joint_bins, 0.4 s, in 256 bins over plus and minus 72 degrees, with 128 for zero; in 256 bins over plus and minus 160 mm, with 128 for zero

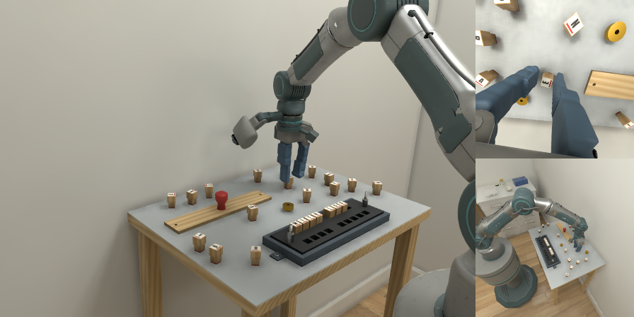R joints 26 48 78 0 54 -11, 618 -291 39, 0 0 -100, 27 96 0, 29. Torso joints 109. Camera -35 643 494, 63 -70 -34, -74 -67 2

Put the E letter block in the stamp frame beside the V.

128 129 128 128 127 128 81 128
